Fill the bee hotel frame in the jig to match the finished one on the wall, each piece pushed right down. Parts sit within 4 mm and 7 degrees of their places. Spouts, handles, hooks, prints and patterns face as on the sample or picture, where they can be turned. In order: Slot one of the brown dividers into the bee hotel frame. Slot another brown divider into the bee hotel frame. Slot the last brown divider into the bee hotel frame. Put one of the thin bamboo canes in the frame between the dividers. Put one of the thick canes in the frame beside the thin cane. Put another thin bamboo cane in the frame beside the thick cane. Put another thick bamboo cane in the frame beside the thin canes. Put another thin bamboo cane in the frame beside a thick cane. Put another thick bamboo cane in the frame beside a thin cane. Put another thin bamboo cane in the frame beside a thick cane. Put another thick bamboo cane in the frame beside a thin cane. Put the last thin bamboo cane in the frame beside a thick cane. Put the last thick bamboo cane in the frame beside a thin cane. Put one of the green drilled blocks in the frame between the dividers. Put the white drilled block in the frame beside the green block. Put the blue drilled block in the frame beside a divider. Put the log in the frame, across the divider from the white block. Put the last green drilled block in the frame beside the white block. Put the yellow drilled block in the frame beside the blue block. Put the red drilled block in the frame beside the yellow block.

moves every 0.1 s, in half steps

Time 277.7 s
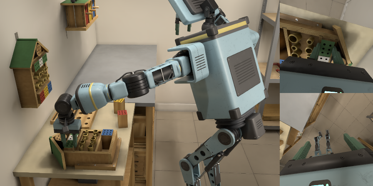C527 R569628714500600500572500570110e628609747 L419702516498600501400498505038e495629520

L500506500
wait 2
L500504500
L499502502500500500510
L499502502500500500506
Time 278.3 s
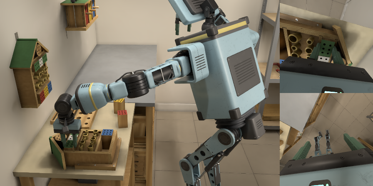C527 R569629714500600500572500570110e628609747 L419702516498600501400498505038e494629520

hold
hold
L500496500
L501486498
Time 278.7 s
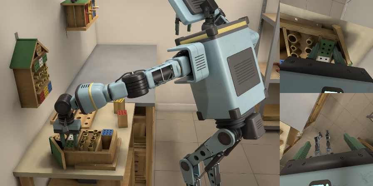C527 R569629714500600500572500570110e628609747 L419703516498600501400498505044e494629520

L503472503e509502489
L509458521500502500500
L518450544500504500500
L529462567500504500500
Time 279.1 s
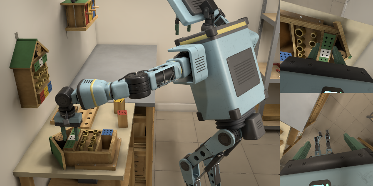C527 R569629713500600500572500570110e628609747 L420696519498600502400498506044e498628517

L539480586498506499523
L543494595500506497500e517500486
L544500596501506498500
L543500595500506500500
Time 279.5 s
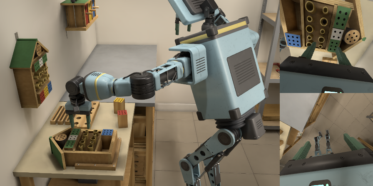C527 R569628714500600500572500570110e628609747 L430692540499600501401498511067e502627514

L544502596500508500500
L543500597501508498500
L543500597501506498500
L543500597501506498500
